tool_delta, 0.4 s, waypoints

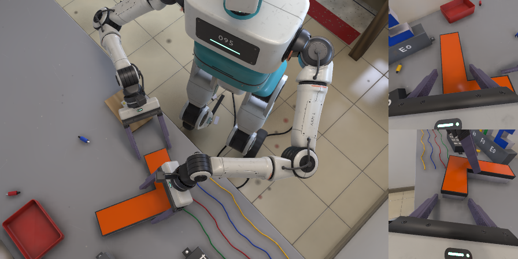R -130 1198 393, 28 65 -71, -93 0 -37, 96. L -131 1160 207, -57 79 -23, -37 0 93, 102. Base. Camera 1222, 0 93 36, 100 0 0

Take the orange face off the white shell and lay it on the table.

R501499513500500500460 L495500509500500500460 B500500500
